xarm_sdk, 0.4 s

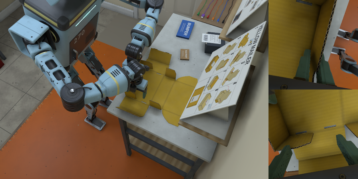R 478 -118 904, -3 0 -100, 100 6 -3, 86. L 400 -24 860, 0 -17 -98, -100 -6 1, 12. Base. Camera 825 -667 1951, -29 45 -84, 87 49 -4
right.set_servo_cartesian([477.9, -118.3, 903.9, -178.2, 0.1, 93.3])
right.set_gripper_position(664)
left.set_servo_cartesian([399.8, -24.4, 860.0, 179.7, -10.0, -86.7])
left.set_gripper_position(96)
base.move(0.0, 0.0, 0.0)

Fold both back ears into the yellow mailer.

right.set_servo_cartesian([527.1, -115.4, 923.4, -179.3, 0.2, 93.3])
right.set_gripper_position(693)
left.set_servo_cartesian([401.3, -23.6, 852.3, 180.0, -10.0, -86.7])
left.set_gripper_position(22)
base.move(0.1, -0.1, 0.0)
